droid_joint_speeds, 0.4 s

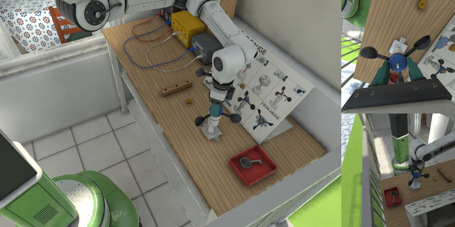R joints 2 82 106 104 -78 -77 -36, 566 -344 152, 0 0 -100, 96 30 0, 48. Torso joints 517. Base. Camera 8 -614 842, 47 42 -77, 67 -74 0

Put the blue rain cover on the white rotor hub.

[0.00, 0.00, 0.00, 0.00, 0.00, 0.00, 0.00, 0.35, 0.000, 0.000, 0.000, 0.000]
